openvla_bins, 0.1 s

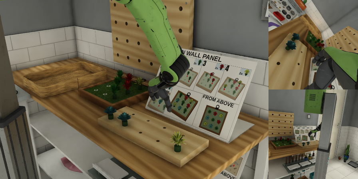R 98 48 1009, 23 77 59, -50 -43 75, 74, tips 15 2 124, 21 91 125, 4 91 125, -13 91 122. Base. Camera 549, -4 -93 -36

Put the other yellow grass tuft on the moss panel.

133 134 111 127 130 129 197 128 128 128 128 128 128 128 128 128 128 128 128 128 128 128
